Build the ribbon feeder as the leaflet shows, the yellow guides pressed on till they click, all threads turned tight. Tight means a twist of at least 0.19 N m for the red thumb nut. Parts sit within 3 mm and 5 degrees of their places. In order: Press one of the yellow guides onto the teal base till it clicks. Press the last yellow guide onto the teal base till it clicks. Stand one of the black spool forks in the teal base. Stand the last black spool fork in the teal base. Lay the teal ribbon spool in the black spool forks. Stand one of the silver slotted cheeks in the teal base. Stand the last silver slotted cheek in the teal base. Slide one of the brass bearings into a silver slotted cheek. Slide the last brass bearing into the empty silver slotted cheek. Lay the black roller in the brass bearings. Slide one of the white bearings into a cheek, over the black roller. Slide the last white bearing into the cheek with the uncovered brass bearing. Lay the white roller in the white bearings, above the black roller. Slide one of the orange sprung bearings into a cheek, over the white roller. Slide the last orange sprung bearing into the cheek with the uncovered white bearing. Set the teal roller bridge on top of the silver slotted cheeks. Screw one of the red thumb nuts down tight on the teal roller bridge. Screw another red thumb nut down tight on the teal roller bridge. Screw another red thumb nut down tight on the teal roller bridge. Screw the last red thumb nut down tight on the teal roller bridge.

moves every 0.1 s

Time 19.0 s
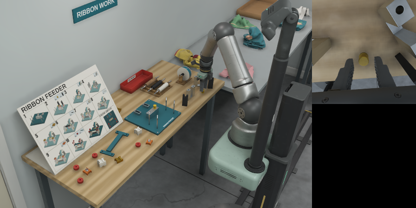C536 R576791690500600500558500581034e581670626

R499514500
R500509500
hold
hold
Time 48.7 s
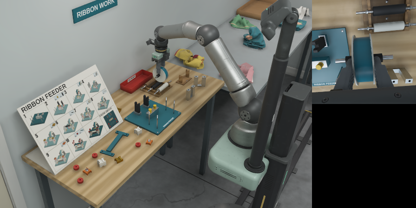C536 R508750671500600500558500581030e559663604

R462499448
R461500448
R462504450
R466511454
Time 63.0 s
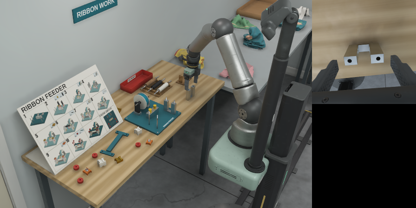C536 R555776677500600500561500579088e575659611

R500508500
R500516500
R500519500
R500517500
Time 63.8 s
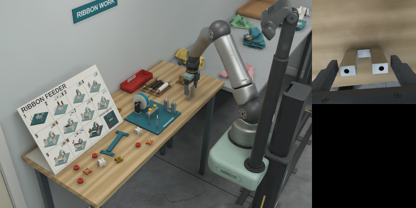C536 R555784677500600500561500579088e574663615

R500500500
hold
R500500500
R500500500500500500487
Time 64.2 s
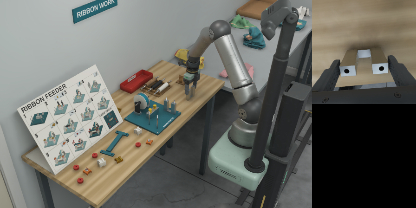C536 R555784677500600500561500579078e574662615

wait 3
R500500500500500500493
hold
hold
R500486500
R500470500
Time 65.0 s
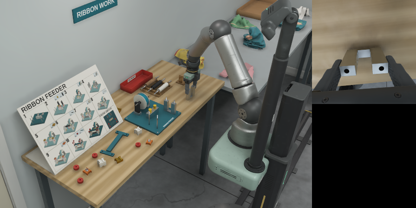C536 R555782677500600500561501579072e575661614

R500454499
R497446497500502500500
R490446487500508499500
R483453476500514499500
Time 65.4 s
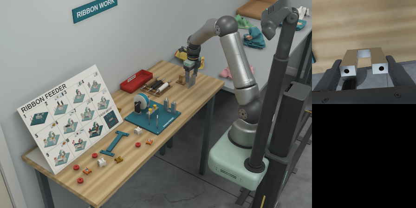C536 R554763675500600500564500577072e579652602

R474469464500521500500
R468485456500526500500
R464495452500528500500
R464499452500529500500
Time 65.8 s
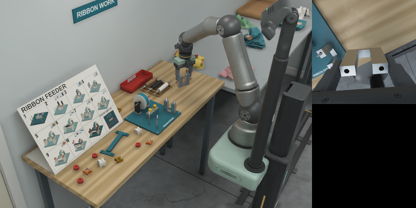C536 R539751656500600501589500546072e577646588

R465500452499530500500
R465500452499530501500
R464499452500529501500
R465499451500529500500
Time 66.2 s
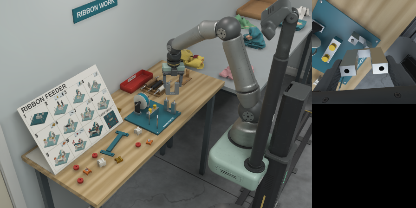C536 R523751635500600500600500503072e574644578

R464500452500529500500
R464500452499530500500
R465500452499530500500
R467502455500527500500
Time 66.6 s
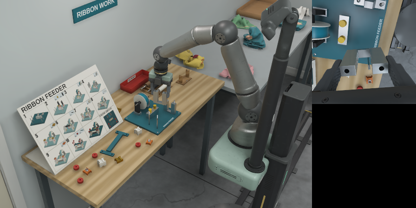C536 R506751613501600500591499458072e569645569

R477511469500519501500
R488518485500510501500
R496514495500504500500
hold
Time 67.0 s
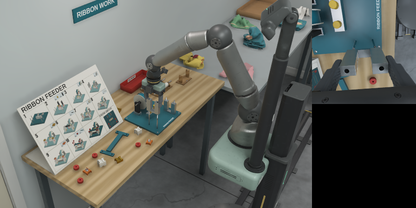C536 R499757604500600500581500442072e564647566

hold
hold
hold
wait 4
R501501501
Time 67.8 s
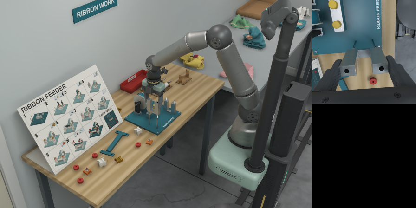C536 R499757604500600500581500442072e564647566

R501503501499500501500
R500506501
R500508500500500500500
R500514499
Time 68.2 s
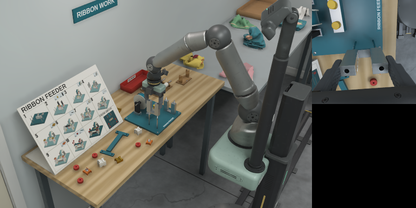C536 R500760605499600499581500442072e563648567

R500520500
R500522500
R500522500
R500522500e486509500
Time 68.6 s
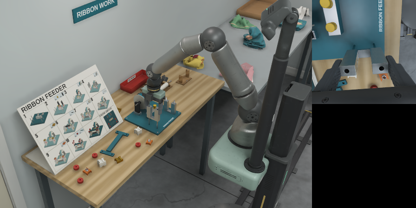C536 R500769605500600500581500442072e557651568

R500522500
R501522500
R501521500
R500515501
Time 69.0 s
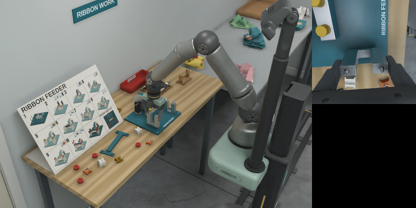C536 R500778605500600500581500442072e551655569

R500507501
R500502500
hold
hold
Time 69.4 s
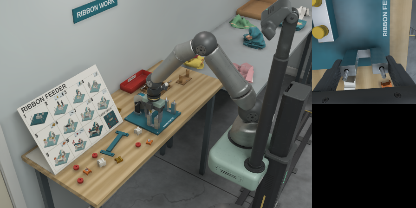C536 R500781605499600500581500442072e550656569

R500500501500500500510
hold
R500500500
R500500499
hold
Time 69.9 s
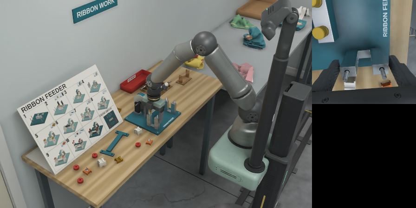C536 R500781605499600500581500442082e550656569

hold
R500484500
R498469497500500500493
R488472480500503500500
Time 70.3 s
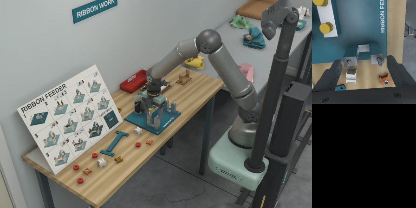C536 R499773603499600500581501441075e554653568

R475485462500506499492
R468499451500507499500
R467509448500508500491
R466513446500508500500
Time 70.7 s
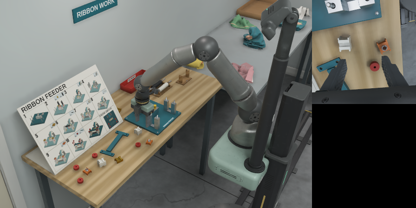C536 R484773582500600500573500432058e550656557

R465514445500508500492
R465514446500508500500
R465513446500508501492
R466514447500508501500
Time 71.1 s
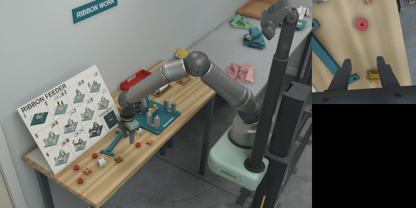C536 R468779557500600500564500423042e541666544

R468516450500507500500
R477523465500505500500
R488528481
R495518494499501501500
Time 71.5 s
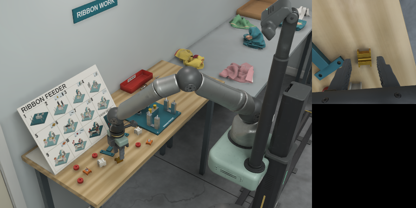C536 R459788545500600501560500420042e533678536

R499506499499501501497
hold
hold
R500500500
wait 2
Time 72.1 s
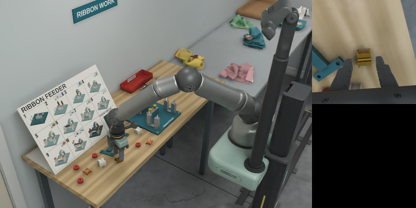C536 R459790544500600500559500419039e532678536

R500510500
R500519500500500499492
R500515500
hold
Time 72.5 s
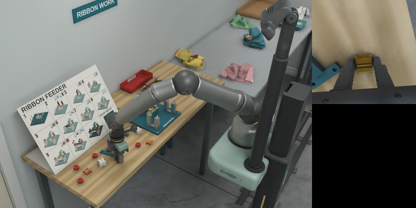C536 R459795544501600500559499419031e530682536

hold
R500500500500500501489
hold
R500500500
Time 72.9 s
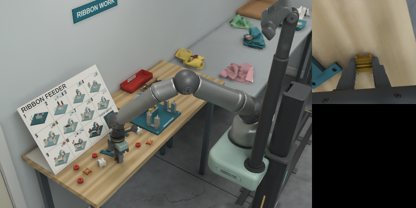C536 R459795544500600500559500419025e530681536

hold
R500500500500500500494
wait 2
R500485500
R500469500
R501452501500499500500
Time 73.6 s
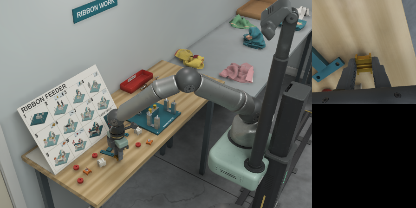C536 R459788544499600500559500419025e533678536

R503444504500496499500
R510445516500486499500
R518454529500475500500
R525471540500466500500
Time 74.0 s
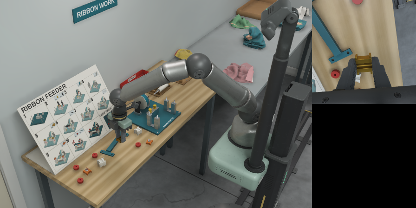C536 R463765551500600500575500434025e543664542

R530487546500459500500
R531497548500457499500
R531499549501457499500
R531500549501456500500
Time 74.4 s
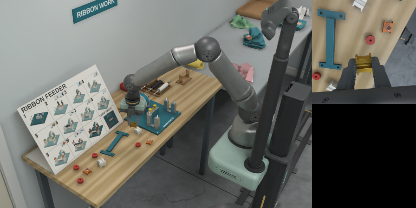C536 R477762572500600500600500492025e552654556

R531500549500456500500
R532500550500456499500
R531501549500457499500
R528508544500460500500
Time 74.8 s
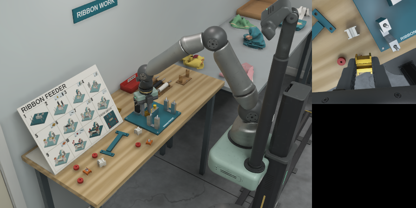C536 R492762594500600500583500556025e560650569

R524516538500465500500
R515523523500479500500
R506525509500492500500
R501516502501497500500
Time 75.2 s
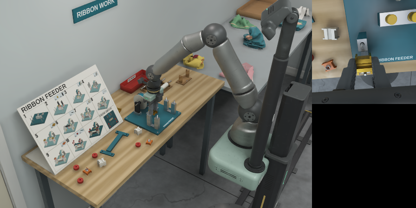C536 R499772605500600500559500581025e560651577

hold
hold
hold
hold
hold
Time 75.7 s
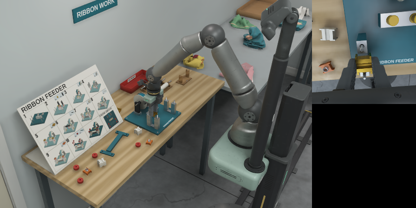C536 R499773605500600500558500581025e559652577

R499502499499500500500
R499504499
R500506500
R501509500
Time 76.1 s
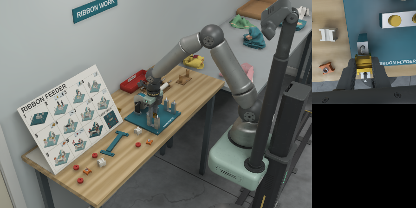C536 R499775605500600499558501581025e558652578

R500517500
R500525500
R500529500
R500528500
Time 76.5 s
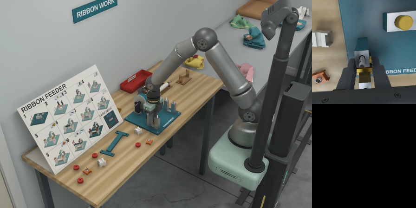C536 R499786604500600499558501581025e553657580

R500519500
R500509501
hold
R500501500
hold
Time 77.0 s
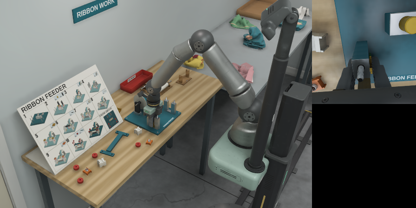C536 R499790605500600500558501581025e550660582

hold
R500500500500500500511
hold
hold
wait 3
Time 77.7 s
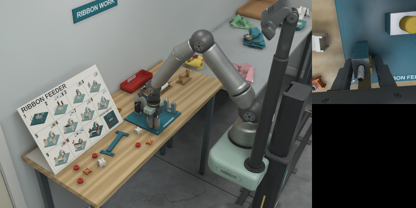C536 R499790605500600500558501581036e550660582

R500485500
R500469500
R500454500
R497447502499498499500
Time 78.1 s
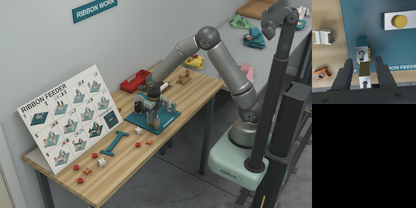C536 R499778605499600500558501581036e557654579

R488454509499486500500
R476470518498473501500
R467492525498464501500
R463509528498460502500
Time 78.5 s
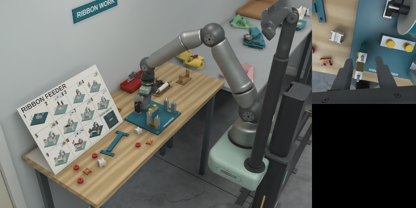C536 R490764612499600497525503597036e558654584

R461516528497459503500
R461516528498458503503
R462515529498458504500
R461516528498458505500
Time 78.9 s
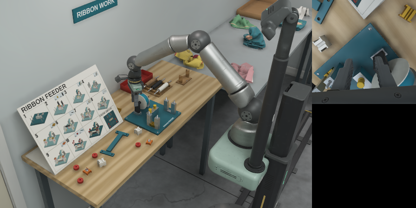C536 R473771625498600492462507592036e548670599

R462516529499458505500
R462517528499458506500
R464521526499461506500
R467526524499465505500
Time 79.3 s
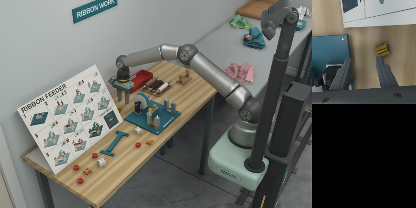C536 R457778638497599488414503551039e538693611

R478530515499476504500
R489531507500488503500
R495518502
hold
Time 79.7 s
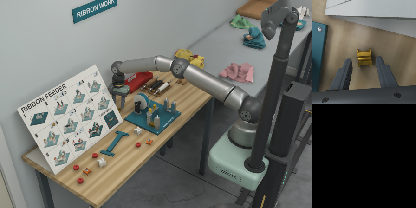C536 R451790643496599486404500530039e533711613

hold
hold
R500500500
hold
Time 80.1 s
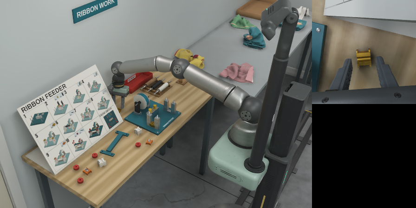C536 R450790643496599487405500530039e533710613

R500505499
R499516497
R499517497500500500492
R499509499
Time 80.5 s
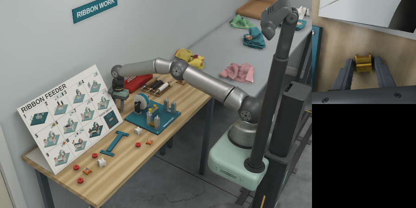C536 R450795642496599487405500530031e532713613

hold
R500500500
R500499500500500500489
hold
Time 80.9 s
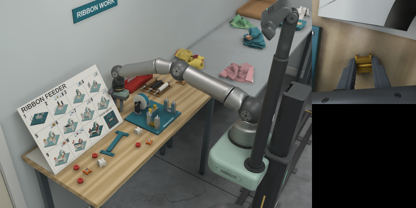C536 R450795642496599487405500530025e532713613

R500500500
hold
R500500500500500500494
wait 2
R503484501500503499500
R506466503500507499500
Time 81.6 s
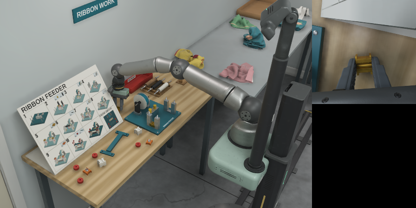C536 R451790642496599487406501533025e532711613

R509450505500510499500
R512442506499513498500
R521441505500519497500
R532448503501526497500
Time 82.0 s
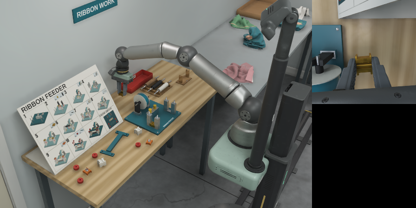C536 R459766644495599488417503556025e539693612

R544465499501533498500
R553482497502539498500
R559492495502542498500
R560497493502543499500
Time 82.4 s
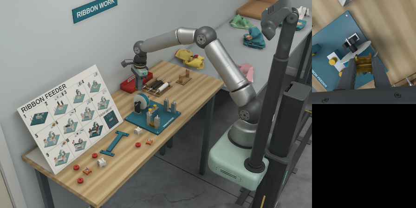C536 R482758642492600495464501593025e557666605

R562499494502543500500
R562499494501543500500
R561500493501543501500
R559504493501541502500
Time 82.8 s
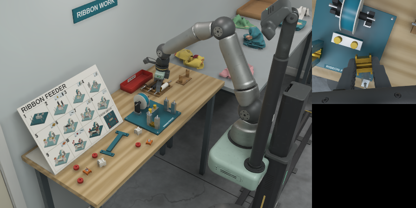C536 R510758639489599505530499595025e572649592

R548516494500533502500
R533528496500524502500
R517533498500513501500
R507530499500505500500
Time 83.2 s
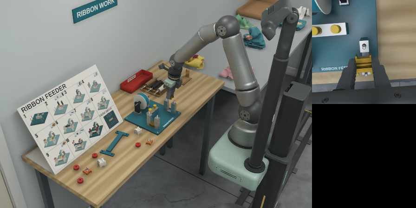C536 R522770637489599508558500582025e576647588

R502518501
R501506500
hold
hold
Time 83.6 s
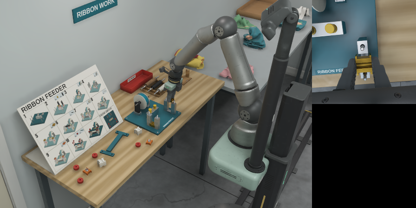C536 R523773637489599508558500581025e574648590

R499501500
R499503501501500501500
R499506501
R500509500
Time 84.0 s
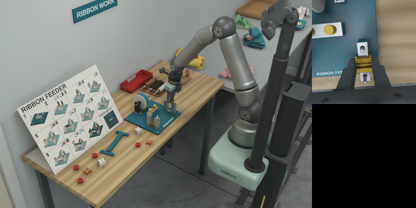C536 R522775637488599509558500581025e573649591

R500517500
R500526500
R500529500
R501527500
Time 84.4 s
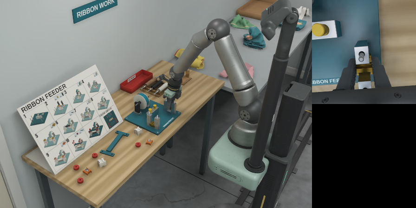C536 R522786637488599509558500581025e568653596

R501519500
R500510500
hold
hold
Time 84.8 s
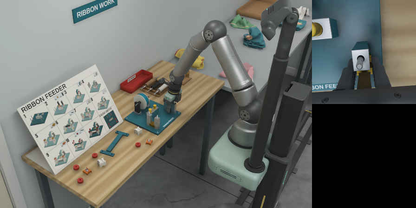C536 R523790637488599509558500581025e565656599

R500500500500500500511
hold
hold
hold
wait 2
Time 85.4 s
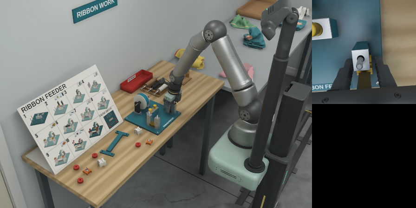C536 R523790637488599509558500581036e565656599

R500485500
R500468500
R500453499
R499446503499502500500
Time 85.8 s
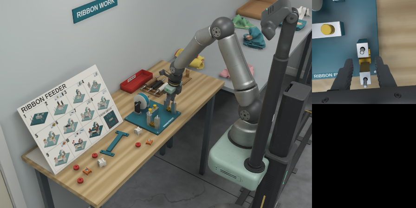C536 R522774637488599509559500581036e572650592

R495455519497513500500
R490472536496525500500
R484495548495533499500
R483511554494537499500
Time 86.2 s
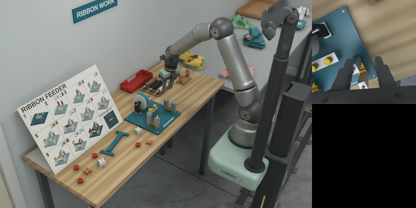C536 R518765654492599507586504551036e571651593

R483518557494539500500
R484518557496540499500
R484517556496539499500
R483518556497539499500
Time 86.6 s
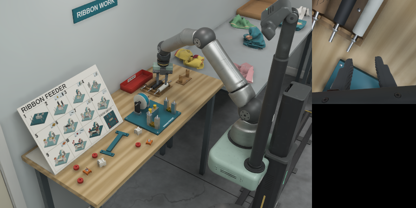C536 R511773680496600502600504492036e557669609

R484518556498539498500
R484517553498537498500
R488520541498528499500
R493521526499518500500
